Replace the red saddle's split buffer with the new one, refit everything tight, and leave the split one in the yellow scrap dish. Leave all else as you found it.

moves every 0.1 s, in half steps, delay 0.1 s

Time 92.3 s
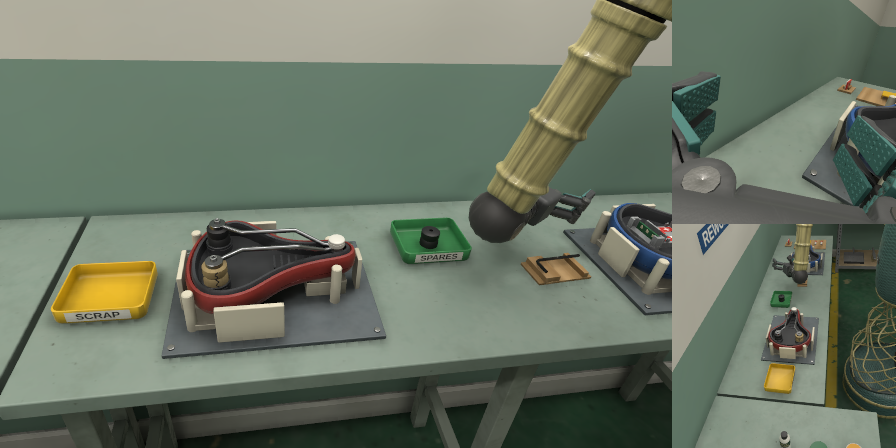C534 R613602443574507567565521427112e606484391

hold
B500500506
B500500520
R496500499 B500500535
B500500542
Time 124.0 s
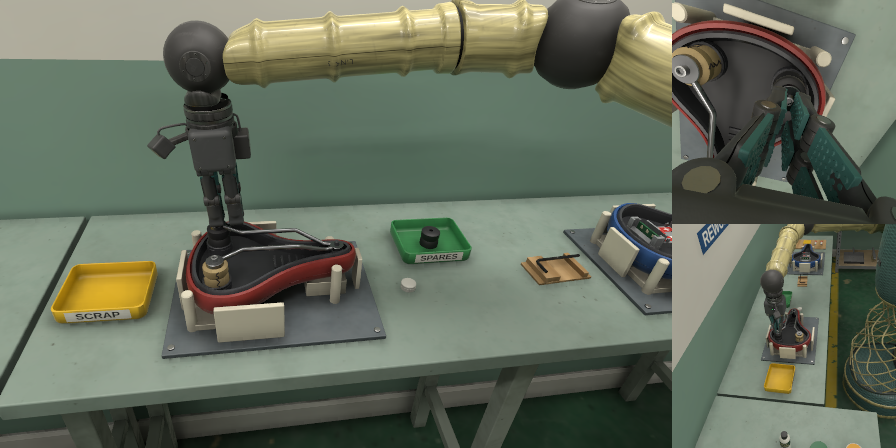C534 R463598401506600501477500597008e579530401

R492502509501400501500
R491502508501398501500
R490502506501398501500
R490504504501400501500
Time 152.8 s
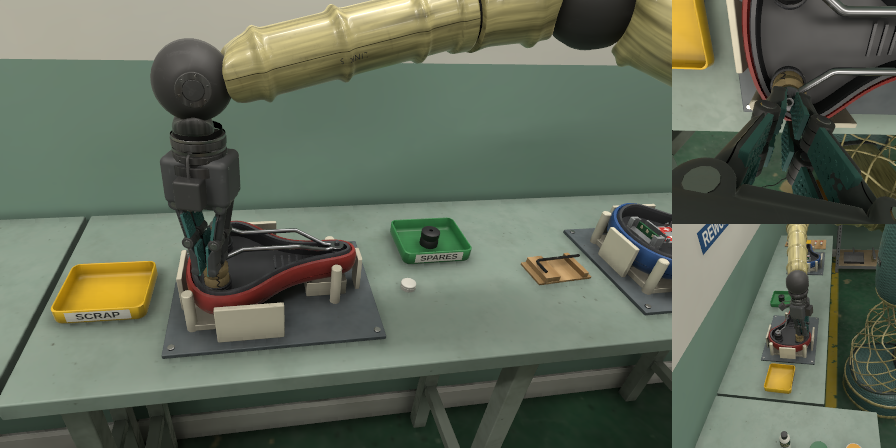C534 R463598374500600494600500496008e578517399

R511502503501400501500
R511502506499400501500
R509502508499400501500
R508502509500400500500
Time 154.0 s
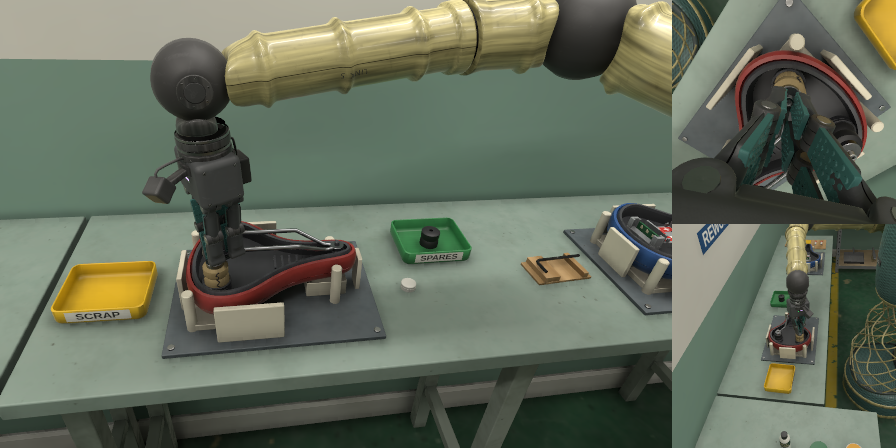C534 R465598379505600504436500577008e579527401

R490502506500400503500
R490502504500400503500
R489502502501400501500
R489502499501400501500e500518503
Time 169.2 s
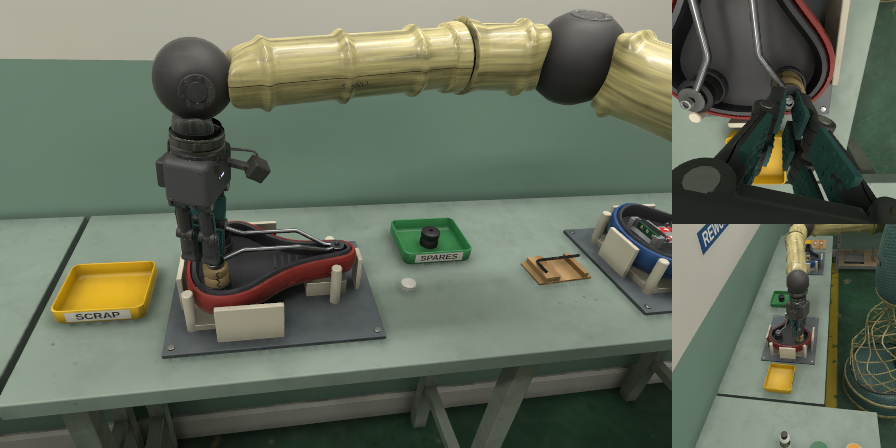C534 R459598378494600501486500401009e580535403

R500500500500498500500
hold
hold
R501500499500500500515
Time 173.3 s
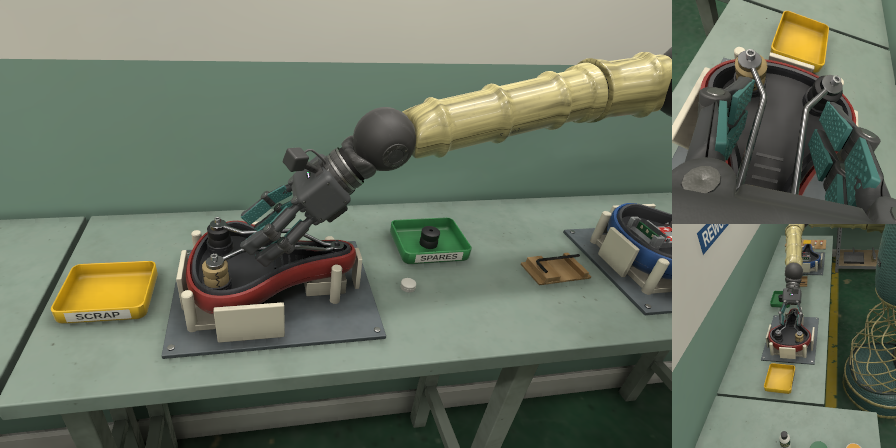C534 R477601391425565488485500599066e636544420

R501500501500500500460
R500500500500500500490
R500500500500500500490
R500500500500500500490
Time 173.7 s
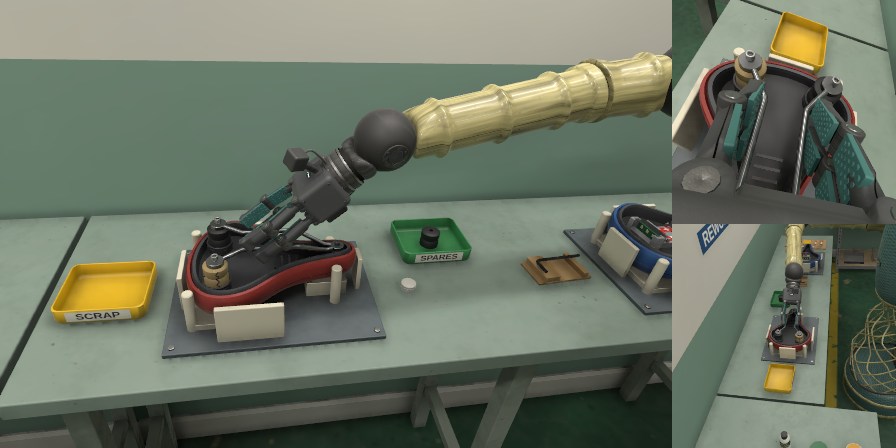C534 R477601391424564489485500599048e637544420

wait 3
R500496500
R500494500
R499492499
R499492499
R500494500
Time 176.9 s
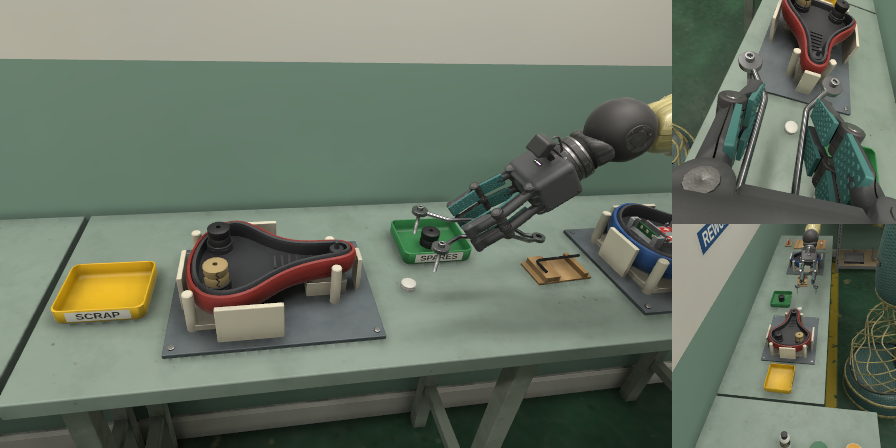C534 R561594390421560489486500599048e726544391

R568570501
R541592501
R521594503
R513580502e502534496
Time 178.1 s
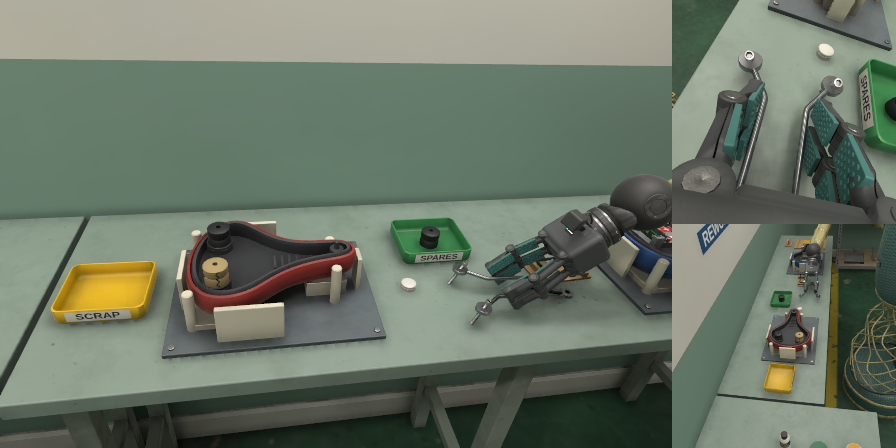C534 R577621391422562488485501599048e737555381

hold
hold
R500502500501500499518
hold
hold
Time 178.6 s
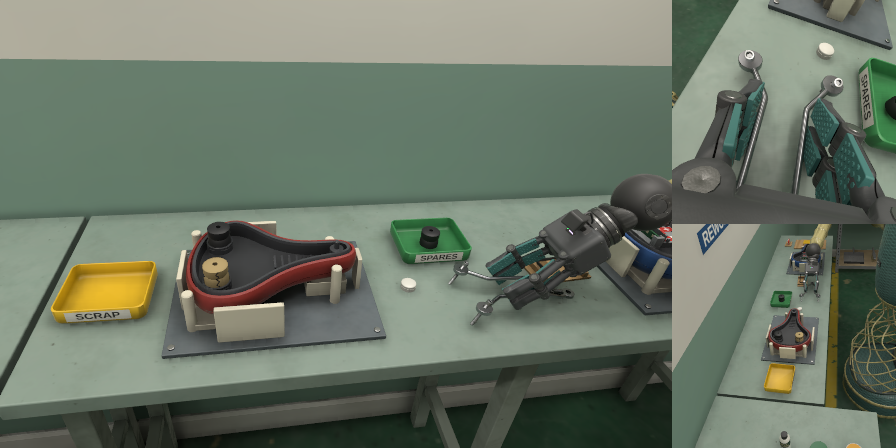C534 R578621391423562488485500599064e737554381

hold
R500496500
R500488500
R499476499
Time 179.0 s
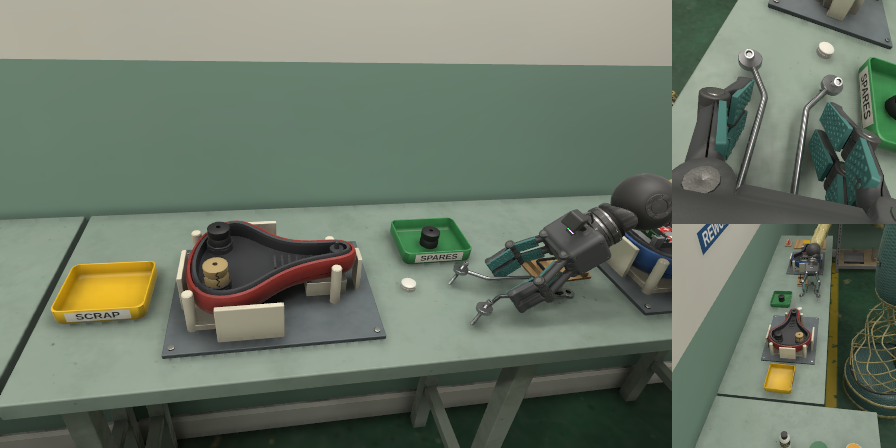C534 R578620391423562488485500599066e737554380

R496454498499502501500
R492430500498504504500
R485408498500510508500
R476398494499514511500
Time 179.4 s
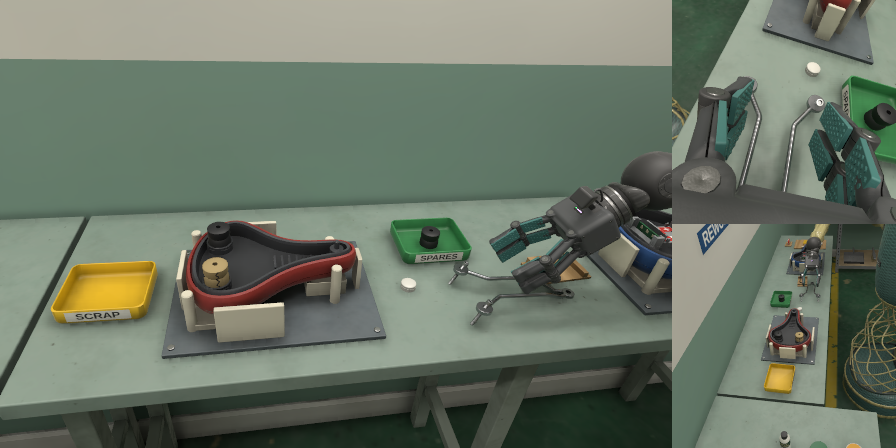C534 R577609391421561490488501599066e738551380

R458408492501514513500e486478515
R435430491501514510500e461490540
R416462487500516506500e432500566
R406486485500514503500
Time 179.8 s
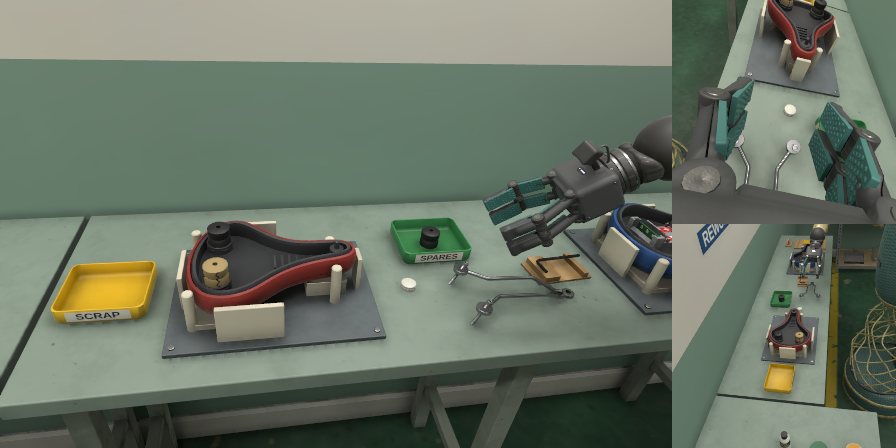C534 R565590389416555500500500600066e735545383

R393496482500514503500
R385500482500516500500e375558585
R378502480500516500500e355574578
R375502480501516501500
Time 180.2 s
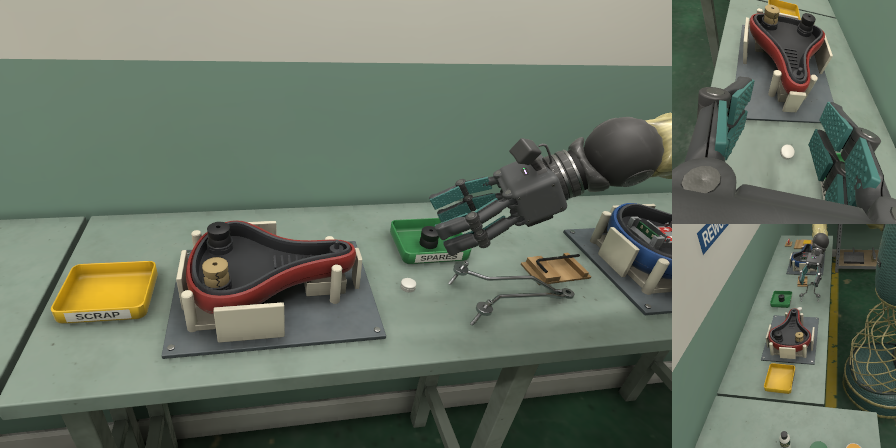C534 R542589386417554509511500599066e711551401

R375502480501518501500
R375502480500518500500
R375502483500518500500e334542536
R375504480500516500500e334544522
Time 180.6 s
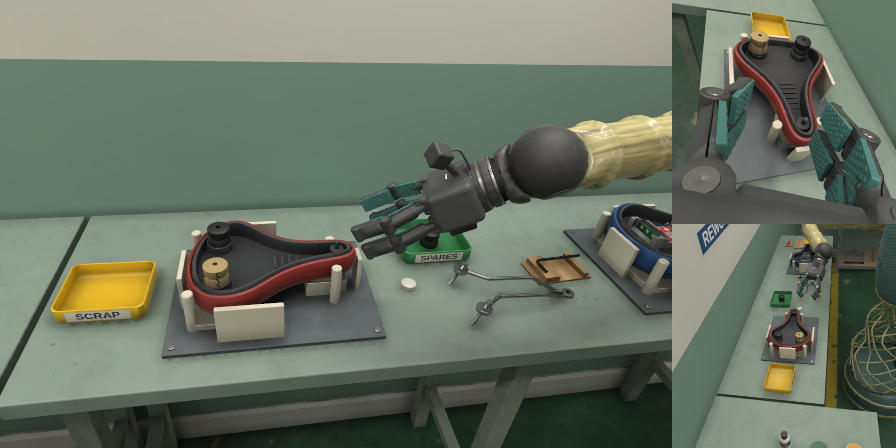C534 R514589382418554520523500597066e677562414

R375502480500516500500
R376502482503518500500
R381504480503516500500
R385504479500516500500e361518485
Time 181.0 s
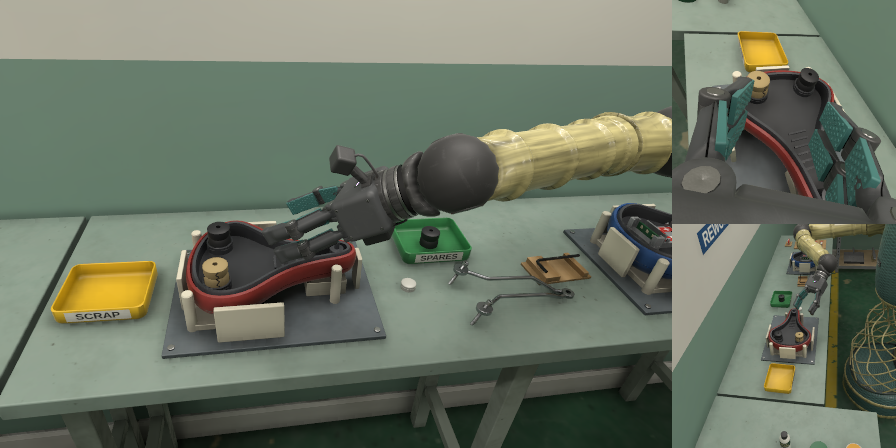C534 R487589378421553530535500594066e641568418

R407502483500514500500e386518481
R436504488501508499500
R466502495501504499500
R489502499500502500500
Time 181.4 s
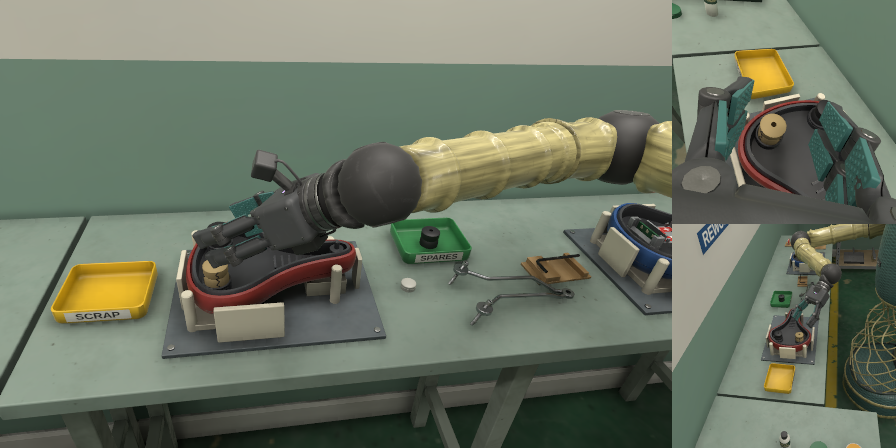C534 R469589375424554536543500590066e617571414

R497502500
R499502499
hold
hold
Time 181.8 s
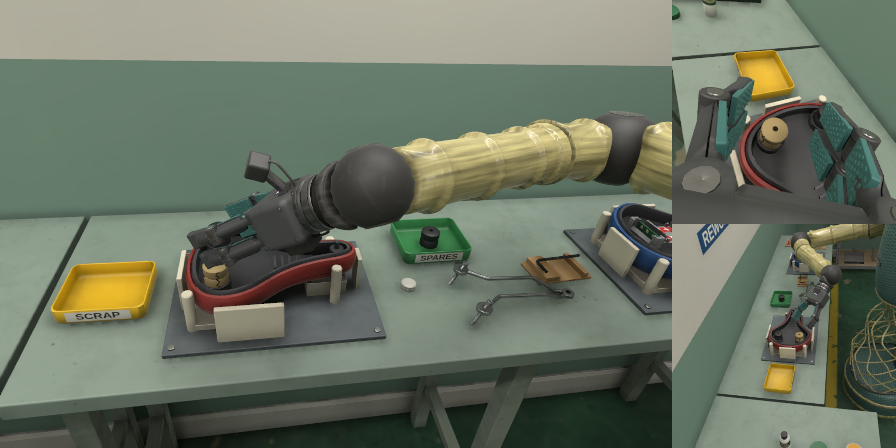C534 R468589374424554537544500590066e615571414

R497510503500500500490
R491522505
R485534508
R481540509
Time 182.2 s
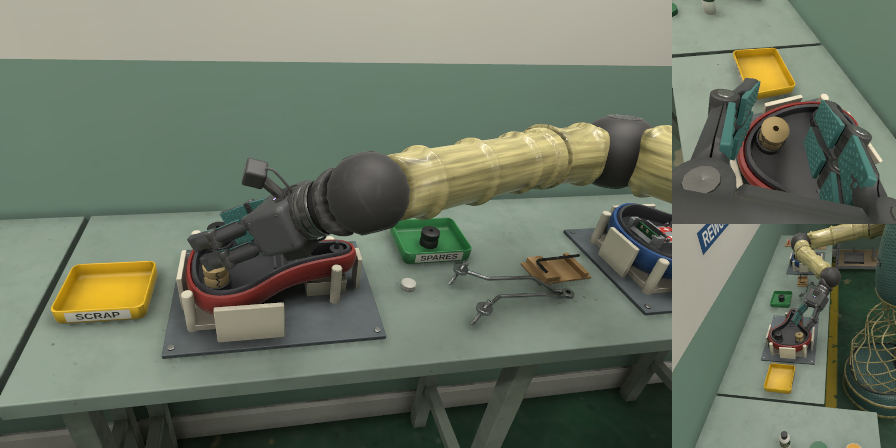C534 R467593375424554537543500590056e614572414

R483540507
R484534506
R490524504
R494514502
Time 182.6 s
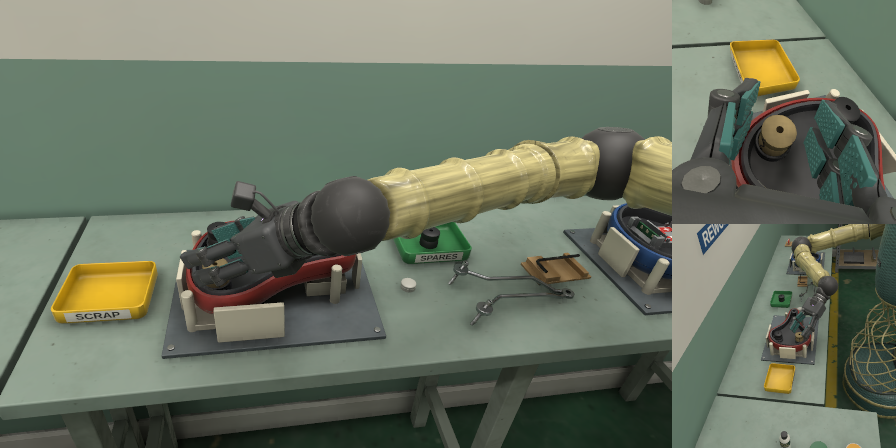C534 R463601377424554537543500590056e613577412

hold
R500500500
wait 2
R500500500500500500471
hold
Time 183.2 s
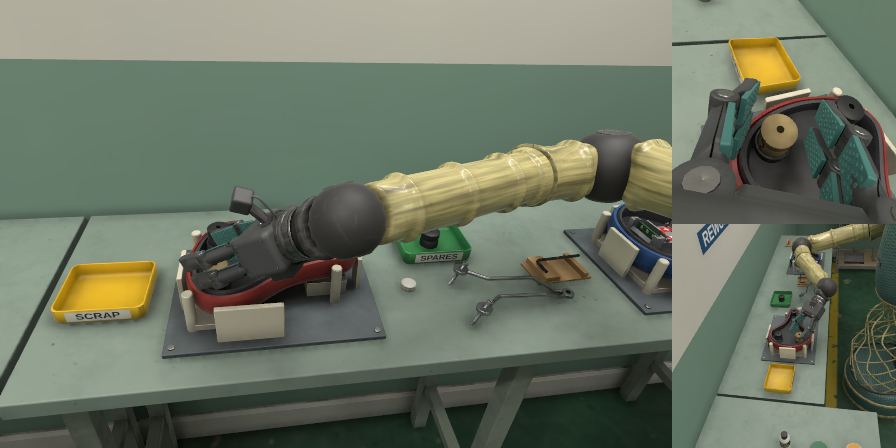C534 R462602377424554537543500590056e612578412

hold
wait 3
R499500499500500500493
R499500499500500500504
hold
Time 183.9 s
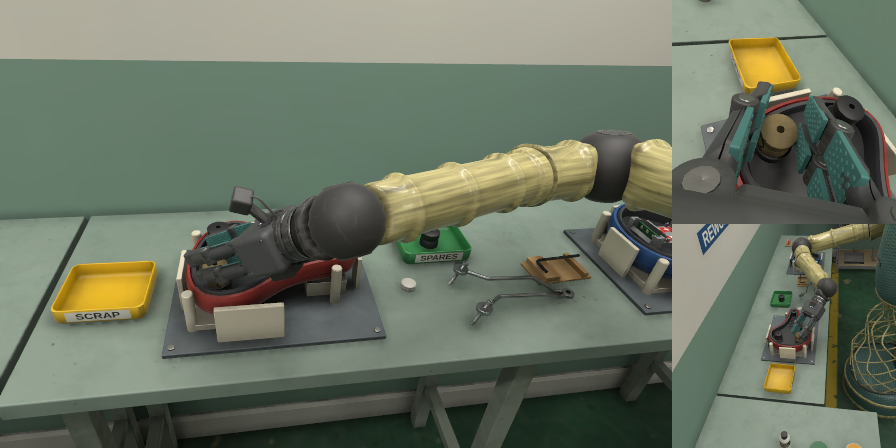C534 R462602377424554537544500590034e612578412

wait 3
R497490500
R493480501
R477464504
R456454507
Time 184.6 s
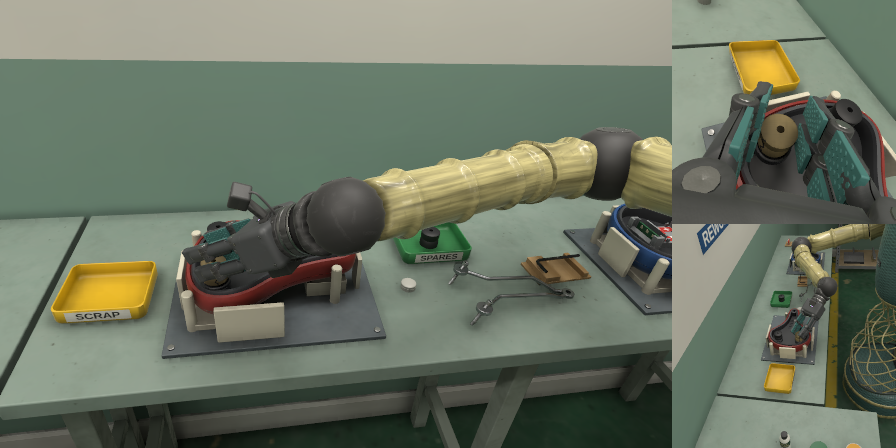C534 R462600377424554537544500590034e612576412

R427462511500498500500e440476487
R404480513500496500500
R393498515500494500500
R390516515501494501500
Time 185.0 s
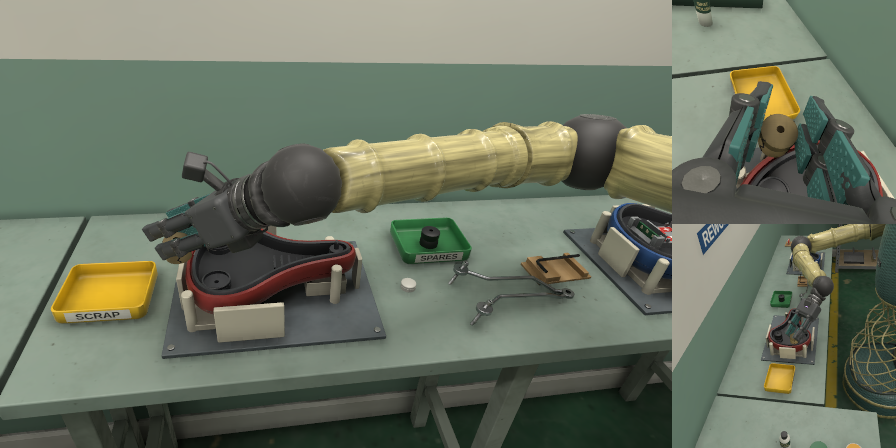C534 R446593380424554535542500591034e599571409

R406542514
R428558513
R456556510
R477544504
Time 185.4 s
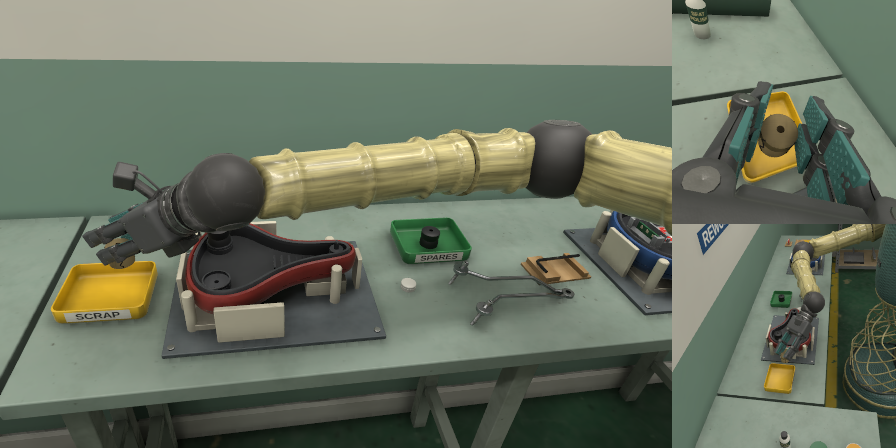C534 R426601383423554534540500592034e584572402

R493524501e499522493
R497506500500498500500
hold
R501500501
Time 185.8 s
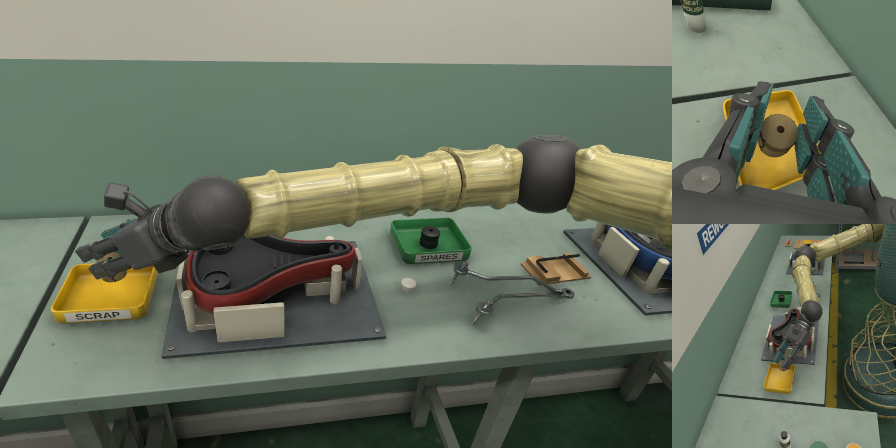C534 R422606384422554533539500592034e582576400

R501502501
R496510504
R488520505
R481534509
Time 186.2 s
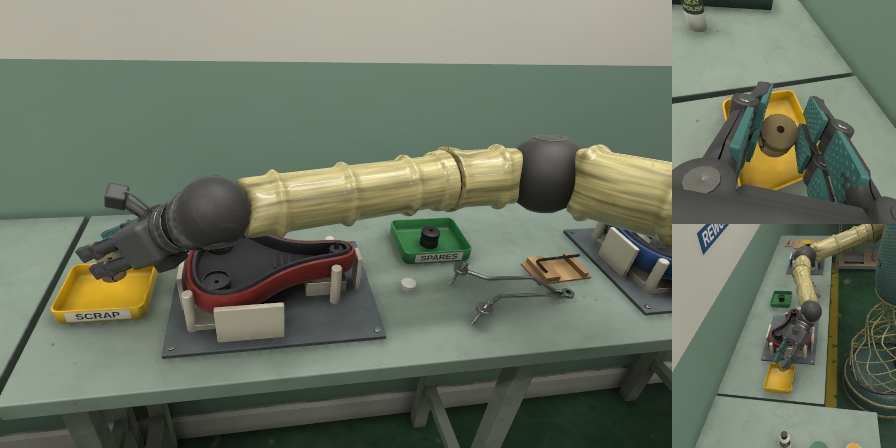C534 R422607384422554533539500592034e582576400

R475542511500502500500
R481542509
R490534504
R497522503
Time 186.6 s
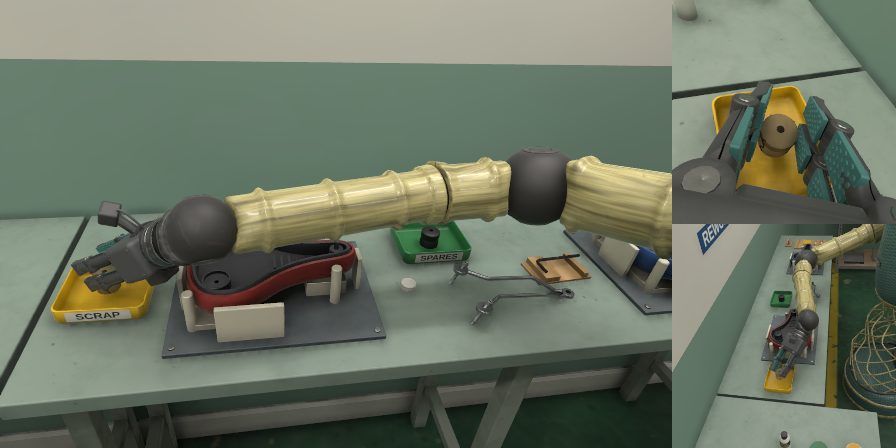C534 R418616386423554533540500592034e579580397

R500512500
R500506500
hold
R500502500500500503500
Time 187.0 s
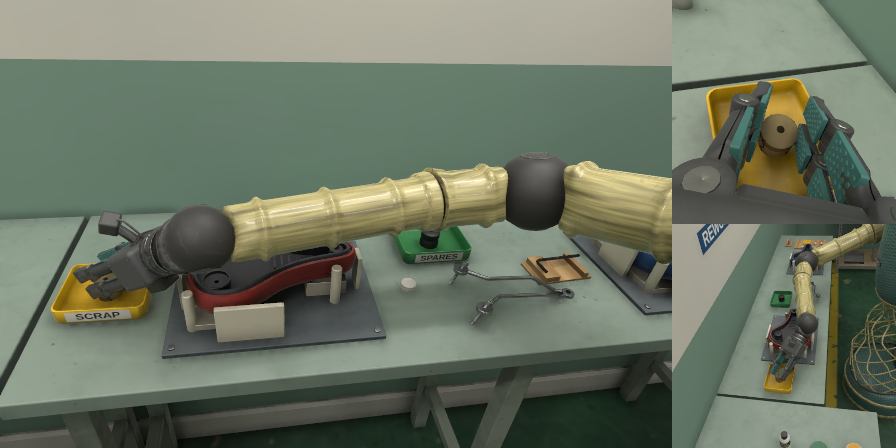C534 R417619387423554533540500592034e578582396

hold
R501502499500500503518
hold
hold
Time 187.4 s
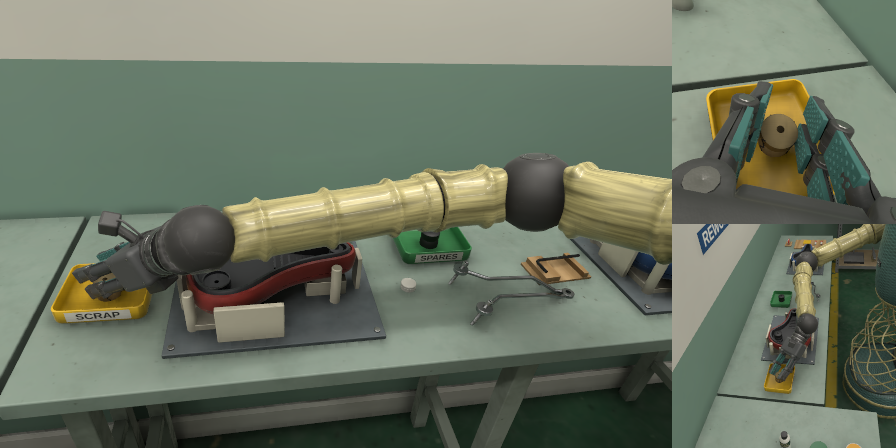C534 R417619387423554533540500592035e578582396

hold
R500498500
R500488500
R500474500
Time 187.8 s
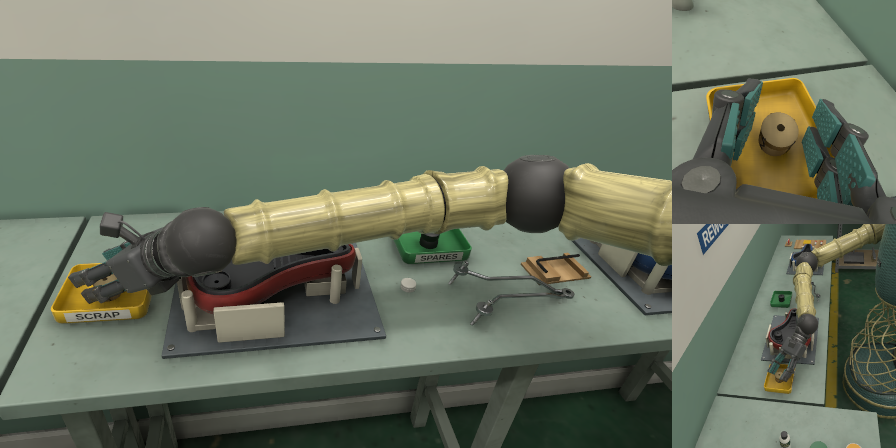C534 R417619387422554533540500592052e578582396

R503450503499500496500
R505430503498500491500
R515412505494500484500e496428517
R525406510490500480500
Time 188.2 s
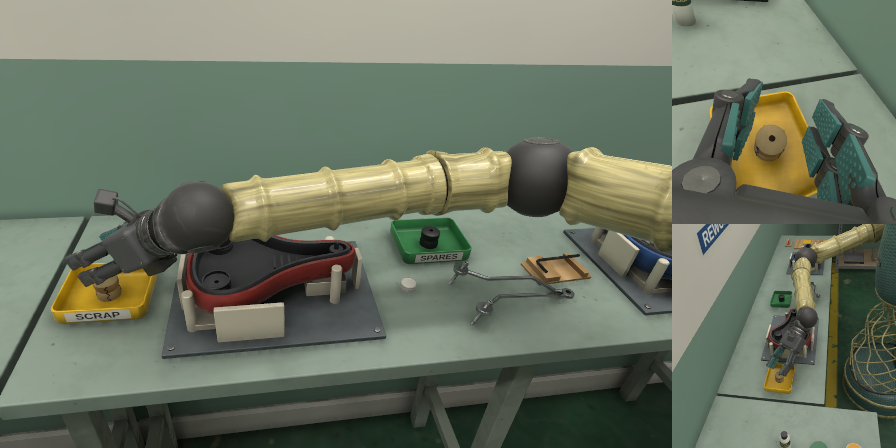C534 R418609387424556533540500592052e578575398

R547420517491504481500
R571444522495508486500
R593472527496512493500
R610492530497514497500e585496542
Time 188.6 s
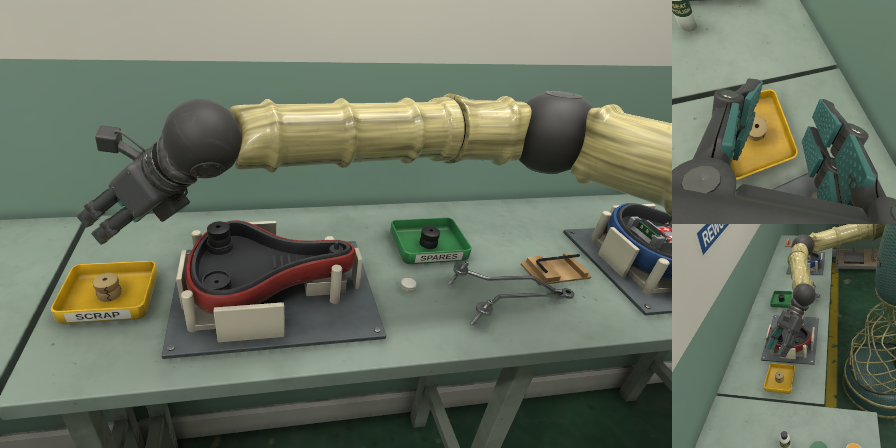C534 R428592390433567532543500590052e583560403

R617500532499516499500e594510539
R619502531500516500500
R619504531500516497500
R619502531500516497500
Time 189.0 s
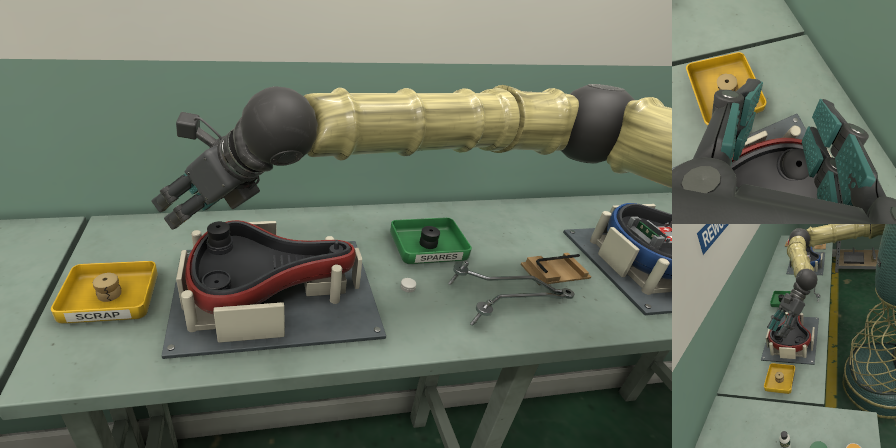C534 R453591397437568539553500585052e603560412

R619502531499516499500e601508523
R619504531499516499500
R619504531500516500500
R619502531500516500500
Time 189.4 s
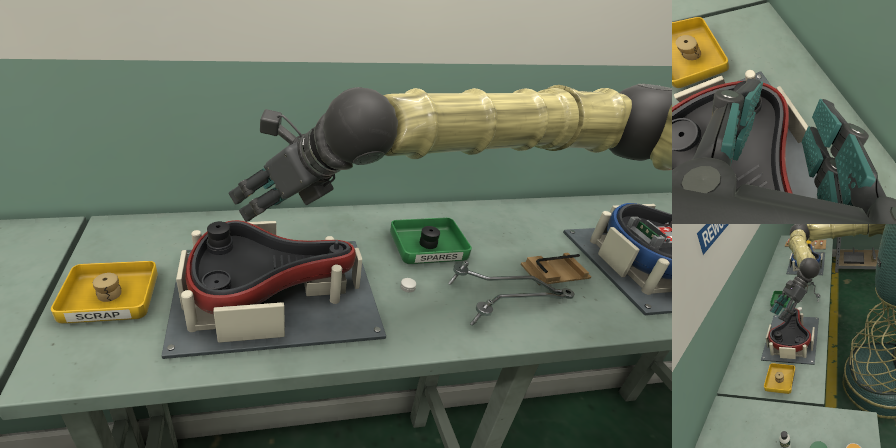C534 R479591403442568545562500578052e625561418

R619502531500518497500e602502506
R619502531500518497500e599504500
R619504531499516499500e605504495
R619502531500516500500e610500491
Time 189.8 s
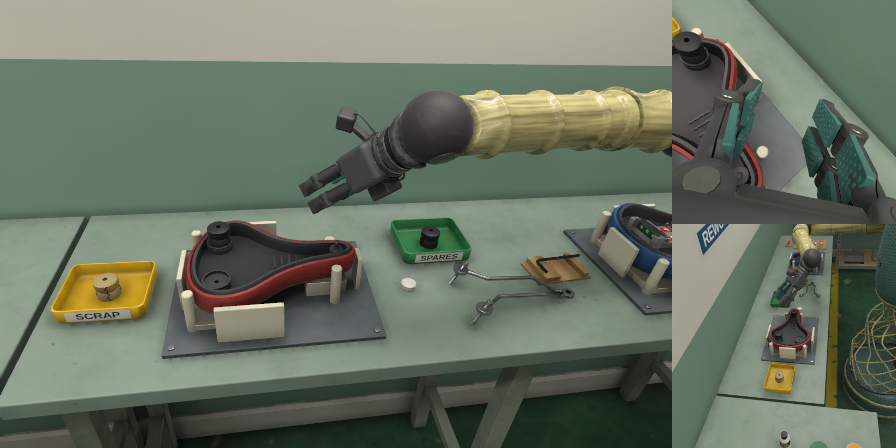C534 R505591410449568552571500570052e648561419

R620502532500518500500e607498485
R619504531499518499500e609498481
R612514529500514497500e608500476
R605528527501512499500e602508470
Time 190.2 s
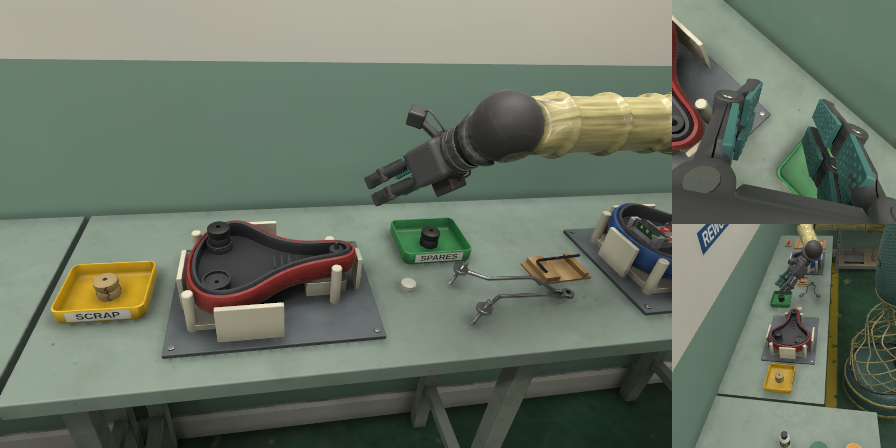C534 R532591416455568558579501561052e673561416

R589546525500510500500e591520467
R571560520e574530466
R549554516
R529538509
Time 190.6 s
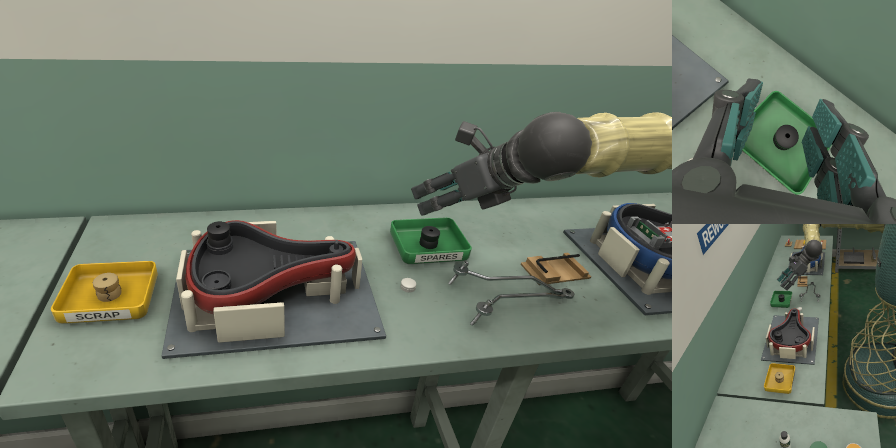C534 R551600422459568561583500556052e693565409

R511520503
hold
hold
hold
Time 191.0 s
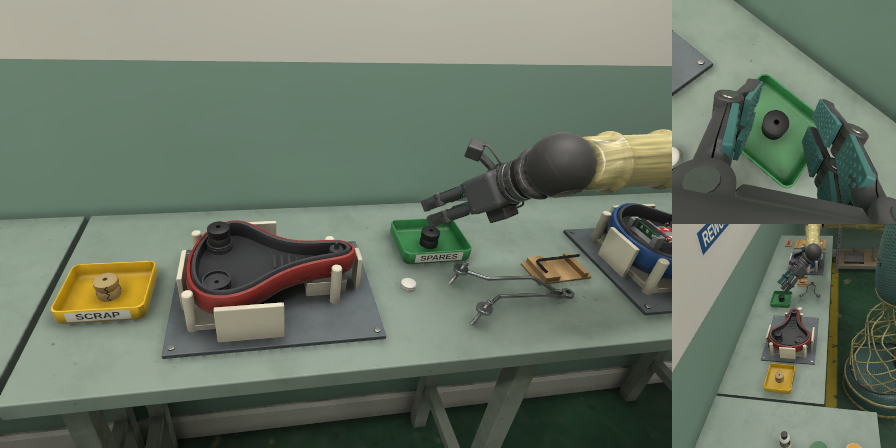C534 R555606423459568561583500556052e698567406

R496508504500502500504
R491520511
R488536519499500499500
R487544522
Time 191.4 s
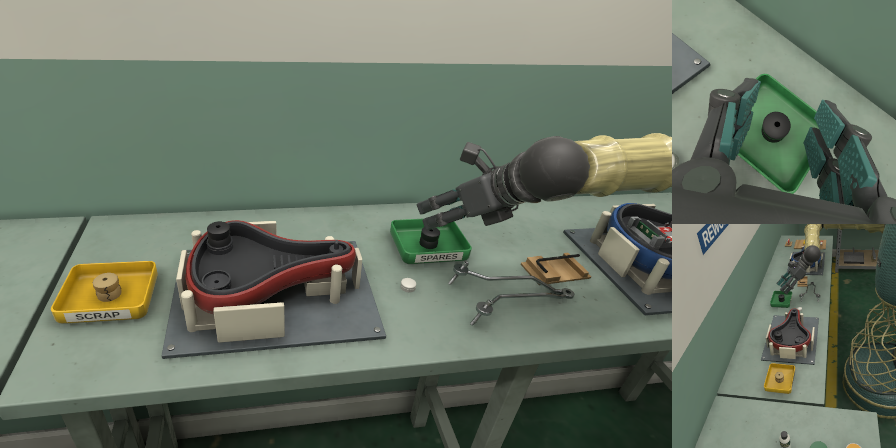C534 R554609425460568561584500555056e697568407

R488544516
R489538512
R494524508
R497514505
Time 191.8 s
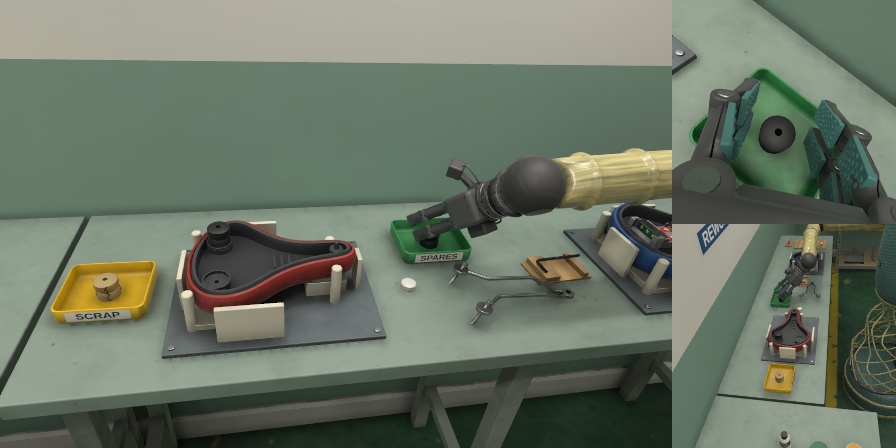C534 R552618429460569561583500555056e694572407

R499506501e500512497
hold
hold
hold
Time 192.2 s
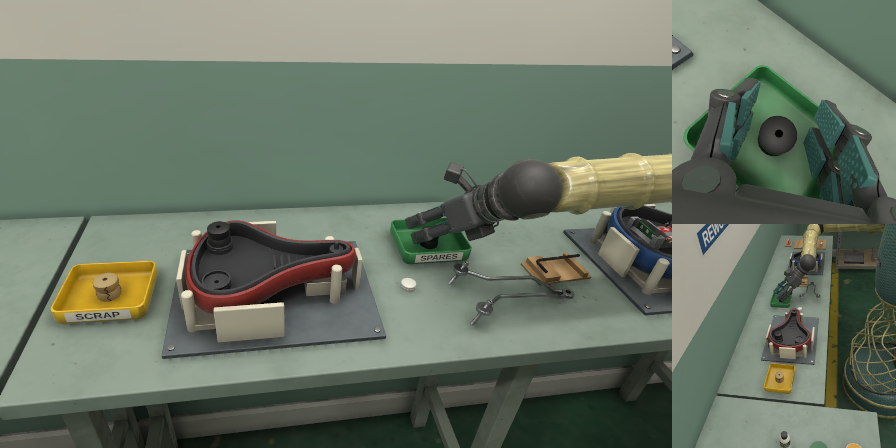C534 R551619429460569561583500555056e694574406

hold
R500498500501500501471
hold
hold
R497498500
